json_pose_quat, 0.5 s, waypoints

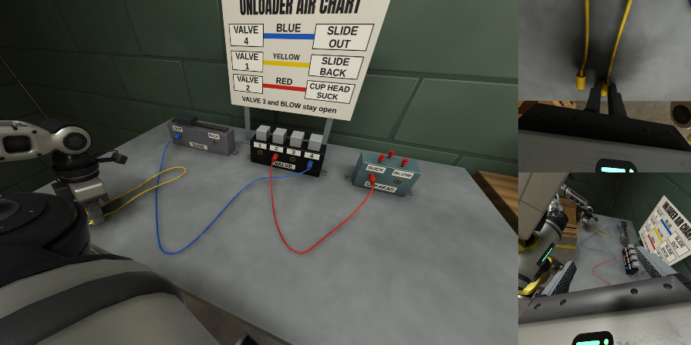R 335 -103 482, -7 89 -45, 87 28 41, 110. L 104 539 14, -22 1 -97, -4 -100 0, 13. Base. Head 35 39. Camera 110 49 387, 63 45 -63, 58 -82 0
{"right": {"position": [0.335, -0.103, 0.482], "rotation": [0.286, -0.414, -0.746, -0.437], "gripper": 0.110}, "left": {"position": [0.104, 0.539, 0.014], "rotation": [0.003, -0.993, 0.020, 0.113], "gripper": 0.013}, "base": [0.000, 0.000, 0.000], "head": [0.616, 0.687]}

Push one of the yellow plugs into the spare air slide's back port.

{"left": {"position": [0.112, 0.538, 0.051], "rotation": [0.011, -0.990, 0.087, 0.112], "gripper": 0.000}}
